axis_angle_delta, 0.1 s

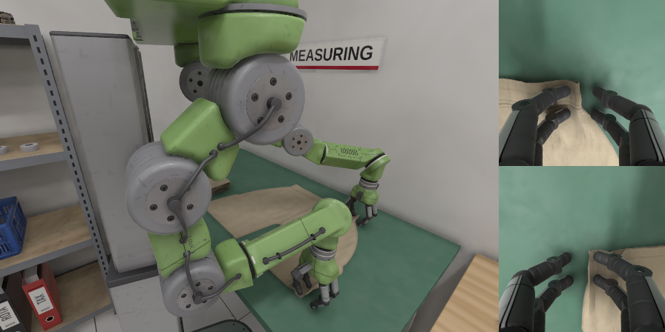R 270 -163 16, -2 6 -100, -28 96 6, 29, tips 18 -21 146, 18 24 147, -18 23 147, -18 -20 146. L 637 64 16, -2 7 -100, 28 -96 -7, 29, tips 18 22 147, 18 -23 147, -18 -24 147, -18 21 146. Base. Camera -43 -519 566, 33 86 -39, 94 -35 1

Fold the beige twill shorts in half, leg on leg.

right position: 0.0 -0.1 -0.3; rotation: 0.47 0.79 0.39 0.2; gripper: 3.4; thumb: 0.0 -0.4 0.1; index: 0.0 0.1 0.0; middle: 0.0 0.1 0.0; ring: 0.0 -0.3 0.1
left position: -0.1 0.0 -0.4; rotation: -0.98 0.21 0.00 0.5; gripper: 3.4; thumb: 0.0 0.3 0.1; index: 0.0 -0.2 0.1; middle: 0.0 -0.2 0.1; ring: 0.0 0.2 0.0
base: 0.0 0.0 0.0
